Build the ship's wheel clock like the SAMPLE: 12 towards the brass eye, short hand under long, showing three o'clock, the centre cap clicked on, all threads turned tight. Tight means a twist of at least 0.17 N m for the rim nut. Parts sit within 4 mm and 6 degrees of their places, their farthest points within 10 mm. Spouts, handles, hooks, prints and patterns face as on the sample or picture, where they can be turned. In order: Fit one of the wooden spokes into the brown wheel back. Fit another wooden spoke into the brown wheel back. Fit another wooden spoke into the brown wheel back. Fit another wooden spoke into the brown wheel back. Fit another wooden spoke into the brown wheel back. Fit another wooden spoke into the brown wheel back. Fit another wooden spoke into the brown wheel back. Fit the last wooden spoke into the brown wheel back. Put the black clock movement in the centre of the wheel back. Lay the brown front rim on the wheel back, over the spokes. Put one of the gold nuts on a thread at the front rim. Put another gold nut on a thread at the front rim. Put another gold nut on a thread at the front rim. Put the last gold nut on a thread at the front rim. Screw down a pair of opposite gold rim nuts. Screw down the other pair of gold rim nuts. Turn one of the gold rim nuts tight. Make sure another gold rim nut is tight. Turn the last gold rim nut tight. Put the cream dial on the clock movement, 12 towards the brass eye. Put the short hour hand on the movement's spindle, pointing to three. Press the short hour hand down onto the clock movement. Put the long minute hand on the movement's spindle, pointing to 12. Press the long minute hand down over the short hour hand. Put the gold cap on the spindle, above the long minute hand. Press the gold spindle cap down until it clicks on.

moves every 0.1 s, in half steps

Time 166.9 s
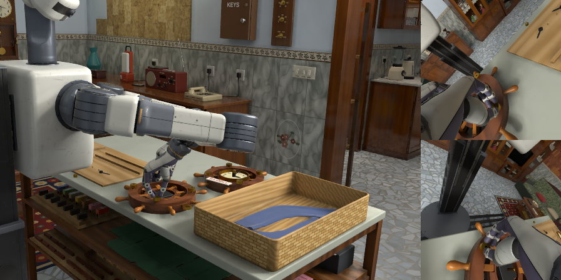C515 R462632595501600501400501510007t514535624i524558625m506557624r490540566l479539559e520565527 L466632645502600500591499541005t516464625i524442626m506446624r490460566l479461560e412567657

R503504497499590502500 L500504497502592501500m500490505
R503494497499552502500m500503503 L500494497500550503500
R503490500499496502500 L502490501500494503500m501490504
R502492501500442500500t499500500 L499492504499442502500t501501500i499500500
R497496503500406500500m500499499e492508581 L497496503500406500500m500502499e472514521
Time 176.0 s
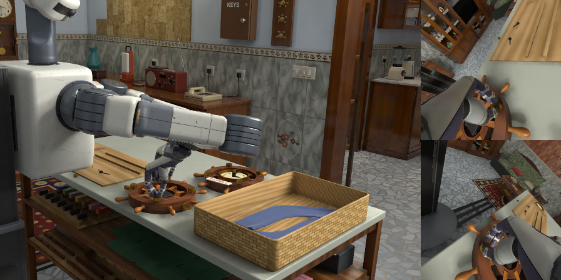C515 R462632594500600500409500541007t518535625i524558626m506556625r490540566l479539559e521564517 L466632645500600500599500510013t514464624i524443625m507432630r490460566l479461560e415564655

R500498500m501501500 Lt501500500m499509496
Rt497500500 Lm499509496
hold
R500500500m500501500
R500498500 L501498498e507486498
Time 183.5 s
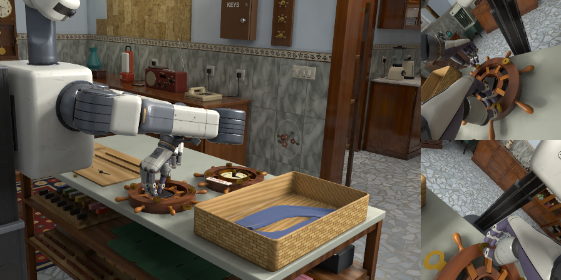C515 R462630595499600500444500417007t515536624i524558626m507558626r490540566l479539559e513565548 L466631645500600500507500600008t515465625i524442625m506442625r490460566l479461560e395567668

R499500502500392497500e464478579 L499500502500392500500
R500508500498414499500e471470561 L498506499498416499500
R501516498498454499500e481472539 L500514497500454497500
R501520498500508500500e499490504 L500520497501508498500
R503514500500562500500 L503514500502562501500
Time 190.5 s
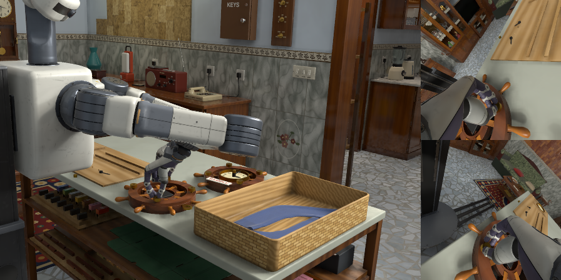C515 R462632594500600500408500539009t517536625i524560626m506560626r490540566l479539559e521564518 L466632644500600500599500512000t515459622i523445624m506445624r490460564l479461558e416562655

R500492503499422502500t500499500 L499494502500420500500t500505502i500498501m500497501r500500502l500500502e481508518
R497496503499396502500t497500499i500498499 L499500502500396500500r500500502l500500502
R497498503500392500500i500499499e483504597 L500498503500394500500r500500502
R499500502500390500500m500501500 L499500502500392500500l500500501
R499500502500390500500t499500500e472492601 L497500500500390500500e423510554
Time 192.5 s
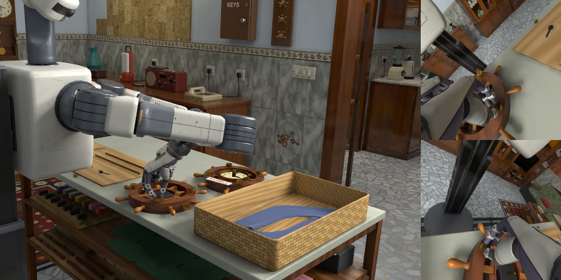C515 R462633595501600500400501502006t514535625i523554624m506559625r490540566l479539559e519566529 L466632644501600500587500549006t515464624i524445624m506443625r490460566l478461560e412565658

R504512501502604501500i501508503m500499500e510492411 L502514504502604501500m500498502e535486469
R504512501500570503500i501509503 L502514504502570501500i502493503
Rt501501499 Li502493503
R503512503i501510503m500497499
Ri502510503 Lm500498501
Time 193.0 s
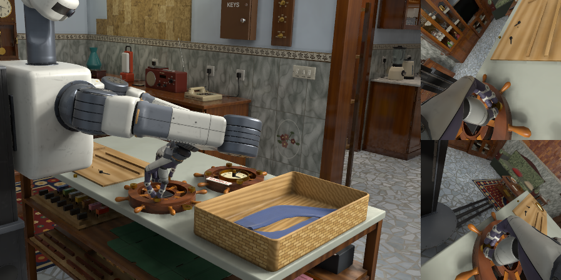C515 R462633594499600500408499540006t515536624i523555625m506560626r490540566l479539559e521564517 L466632644500600500599500511007t515465624i524443625m506443626r490460566l478461560e416562654

Ri502511503m500496499 Li502493502
Rm500496498 Li502492502
R502502501498502499500i502512503m500495498 L501506506m500498501
R502490501498500499500i502513503 L499494504
R502488501498468499500i501502500 L499490504500470500500i501495501
R502490501500428500500i499493498m500495497 L499490502500428500500i499504498
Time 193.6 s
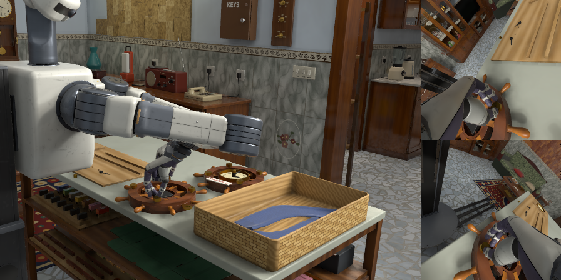C515 R462631595500600500406500534009t515536624i525566627m506556625r490540566l479539559e521564519 L466631644500600500598500518011t515465624i525436627m506441626r490460566l478461560e416562655

R499498502500400500500t500500501i499492498m500501500e489508586 L499498502500400500500i498506498m500501499e469514526
R497500503500392500500t500499501m500503501 L497502503498392499500i499504499
R497500503500390500500 L499500504498390499500
R497500500500390500500e474496600 L499500502498390499500e425512552
R497500500498390499500 L498500499500392500500
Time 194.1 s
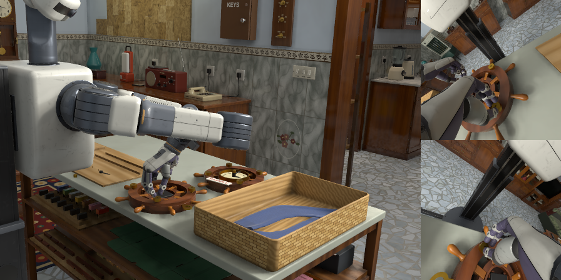C515 R462631595500600501415500447007t515536625i524558625m506558625r490540566l479539559e516566541 L466631645500600500547500588008t514465624i524442626m506442625r490460566l478461560e403566664

R500500500498392499500 L498500499500392500500
R498500499498392499500e465486582 L497500500498392499500e401498549
R498500499500394500500 L497500500500394497500
R499508502500424500500 L498506499500424497500
R500520500 L498518496
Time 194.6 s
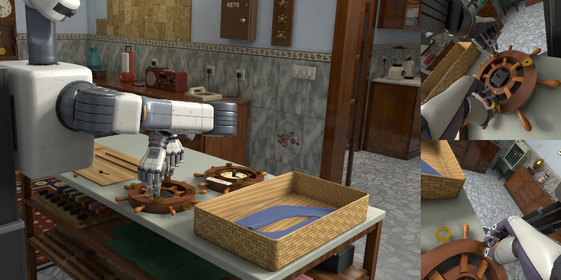C515 R461631595499600500486500401007t515536625i524558625m506558625r490540566l479539559e508563558 L465631645500600500463500593008t514465624i524442626m506442625r490460566l478461560e381566674

R503520500500526497500 L503520497500526500500
R504512498501574498500e521512458 L503512500500574500500
R504508501500602500500e531512435 L503510500502602501500
R504508501499612502500e534514422 L503508500502612501500
R504508501499612502500t501499500e534516410 L503508500502612501500i500501500m501496502
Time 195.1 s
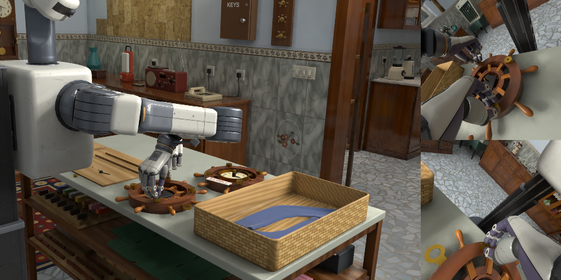C515 R462633595500600500436500423005t514537624i524556625m506558625r490540566l479539559e513566549 L466633645501600500517500599006t515464624i524442626m506445624r490460566l478461560e395567668

R504508498502614501500i500502501e531512404 L503508500499614502500
R504508498502612501500t502499500e528506399 L501508498500612503500m501495503
R504508498500612500500t503499500i500503501e522502400 L501508498502612501500m500494503
R504508498500610500500e516498400 L501508498502612501500
R504506498502608501500t504499501i501504502e511490406 L501506498500610503500m500493503
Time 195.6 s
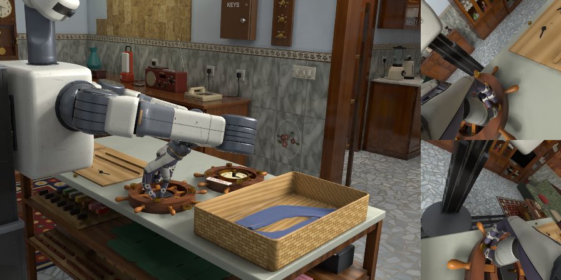C515 R462633595501600500400501507007t514536624i523556625m506559625r490540566l479539559e520566526 L466633645501600500590499544006t515464624i524442626m506445624r490460566l478461560e413564657

R501498498500578503500i501505502 L501498498500578503500i499501499m501492504
R501488498 L501490498
R502488501499478502500i500502500m500497499 L500488503500476500500m500494503
R502490504500428500500t499501499i500498499 L499492504500428500500i500499500m500499501e482506516
R497498503500400500500m500499500 L497498503500400500500m500503498e467512528
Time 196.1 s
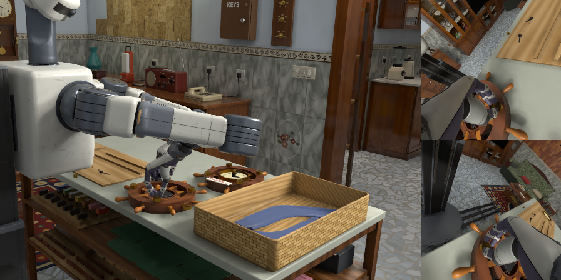C515 R463631594500600500402500519008t517535625i524559626m506557625r490540566l479539559e520565522 L466631644500600500594499533010t515464624i523443625m507437628r490460566l478461560e414563656

R497500503500392500500t498501500 L499500502499394502500m500505498
R497500500500390500500e478502600 L499500502500392500500
R497498500500390500500 L499500502498392499500
R497498500500392500500e469490596 L497500500498392499500e413508553
R497500500498392499500 L497500500498390499500
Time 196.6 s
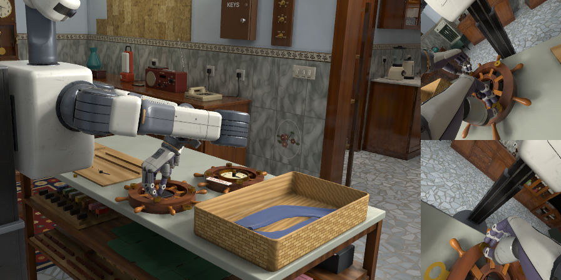C515 R462631595500600501427500432007t515536625i524558625m506557625r490540566l479539559e515565545 L466631645500600500529500596008t515464624i523442625m507442626r490460566l478461560e399566667

R499500502498392499500 L498500499500392500500e403498547
R498502499498392499500e466488570 L498502499500392500500
R500508500500424500500 L498508499500424497500
R498518499 L498516499500468497500
R501520498500526500500 L501518498501526498500
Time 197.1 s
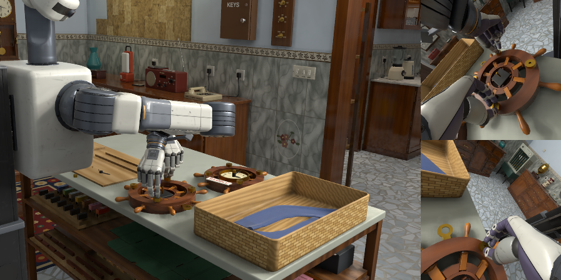C515 R461632595500600500489500401007t515536625i524558625m506557625r490540566l479539559e508564559 L465632645500600500460500592007t515464624i523442625m507443625r490460566l478461560e381566674

R504512498500574500500e521512458 L504512501502574501500
R506508502500604500500m500501501e531512435 L504510501500602500500
R506508502500612500500e533514424 L503510500500612500500m500497501
R504508501500612500500t503499500e534514410 L501508498502612501500i501501500m500494502
R504508498500612500500t504498500e531512404 L501508498502612501500m500494503
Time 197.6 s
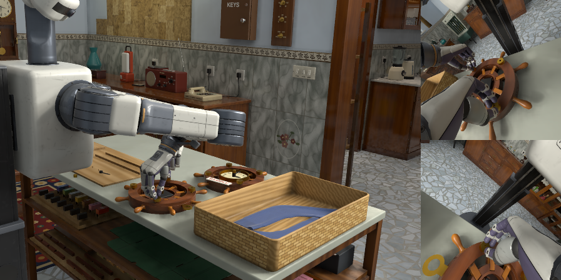C515 R462633595501600500422501437006t512537624i524557625m506558626r490540566l479539559e515566544 L466633645501600500536500593006t515464624i523442625m506446623r490460566l478461560e400567666

R504508498499612502500e528508399 L501508498500612503500t501500500m500493503
R505506497499614502500t505499501i500501501e523502395 L501508498500614503500m500493503
R505506497500612503500t506499501 L501508498502612501500i500501501m501493504
R504506495502610501500 L501506498502610501500t499500500m501492504e542480467
R501506496500578503500t505499500m500499499 L500508497502578501500t499500500i499501500m501492504
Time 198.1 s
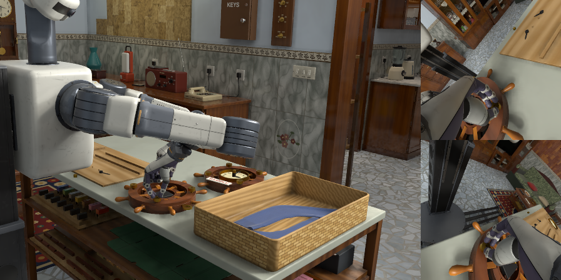C515 R462633595501600500403501525007t514536624i524558626m506559626r490540566l479539559e520566521 L466633645501600500596499527007t516464624i524442626m506444624r490460566l478461560e415563655

L500508500500538503500m501492504
R500506500499510502500
Rt503499501m500497499 Lm500492504
Rm500497499
Rm500497499
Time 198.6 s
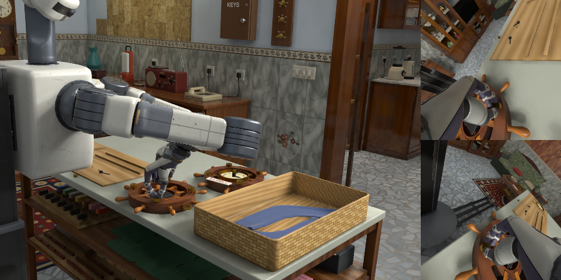C515 R462633595501600500408500540008t516535625i524558626m506559626r490540566l479539559e520566517 L466633644500600500599500511007t515464624i523443626m506443624r490460566l478461560e416562654

R503502500i500500499m500496498 L500506500m501492504
R503494500t502500500 L500496500
R503488500499486502500 L499492502500486500500m501491504
R503488500500448500500t499500500m500495498e499496540 L499492502500448500500i500500499m501493504
R499494502500412500500t498500500m500499500e494502575 L499496502500412500500m500502499
R497498503500394500500t497500500m500502501 L499500502500394500500i500499500m499506497
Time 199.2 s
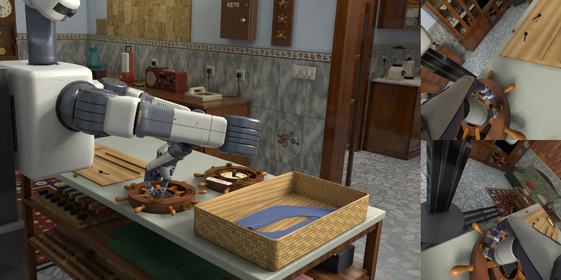C515 R463631594501600500401501510006t517535625i524558625m506555624r490540566l479539559e520565524 L466631644500600500591500541010t515464624i523443625m507436629r490460566l478461560e414564656

R496500505499390502500 L499502504500390500500m499506497e446514541
R497500500499392502500 L499500502500392500500
R498500499500390500500e471492600 L497498500500390500500m500502499e420508554
R498500499498392499500 L497500500498392499500
R499500502500392497500 L497500500498392499500e405500551
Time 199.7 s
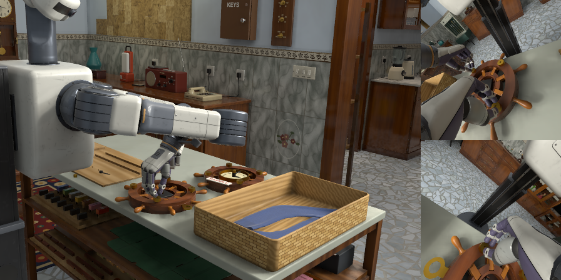C515 R462631594499600500433500426007t515535625i524558625m506557625r490540566l479539559e514565547 L466631645499600500520500598008t515464624i523442625m506442625r490460566l478461560e397567668

R497500500500390497500e466482578 L497500500500392497500
R498504499500406500500e469468567 L498502499501406498500
R498514499498444499500 L500512497498444499500
R501520498500496500500e495492509 L501518498498496499500
R504516501500552500500e513502477 L503516500500552500500
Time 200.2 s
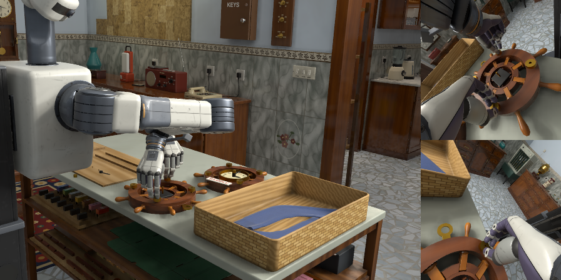C515 R461633594500600500487500401007t515535625i524558625m506558625r490540566l479539559e508561560 L465633645500600499462501593007t515464624i523442625m506443624r490460566l478461560e381566674

R506508502500592500500e528514446 L502512501503592500500
R504508501500610500500i500501501e536532421 L503512500502610501500m500498502
R504508501500610500500t502500500e536528411 L503510500502610501500
R503508500502610501500t503500500e533516408 L503510500502610501500m500496503
R504508501502612501500e531508401 L502510501499612502500m501495503
